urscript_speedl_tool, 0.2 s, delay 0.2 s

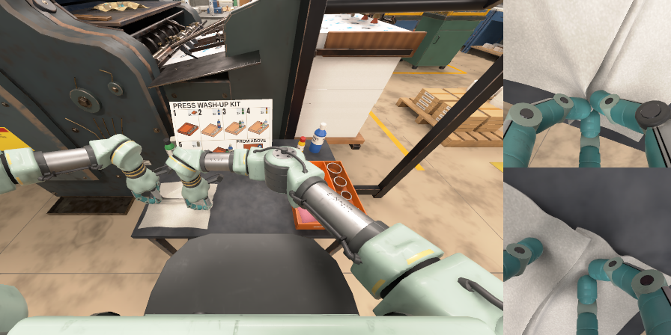R -188 584 324, 1 100 -3, -3 -3 -100, 31, tips 0 -51 147, 9 5 147, -8 5 147. L -365 562 342, 0 100 -4, 85 -2 -53, 3, tips 0 12 147, 3 -4 142, -12 -3 147. Base. Head 0 48. Camera 600, 0 75 67, 100 0 0

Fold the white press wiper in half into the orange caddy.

speedl(in_tool([0.000, 0.000, 0.000, 0.00, 0.00, 0.00]), a=5) # right
rq_move(182) # right
set_thumb([0.000, -0.022, 0.004]) # right
set_index([0.000, 0.000, 0.000]) # right
set_middle([0.000, 0.000, 0.000]) # right
speedl(in_tool([0.000, 0.000, 0.000, 0.00, 0.00, 0.00]), a=5) # left
rq_move(254) # left
set_thumb([0.000, 0.000, 0.000]) # left
set_index([0.000, 0.000, 0.000]) # left
set_middle([0.000, 0.000, 0.000]) # left
set_base([0.000, 0.000, 0.00])
set_head([0.00, 0.00])
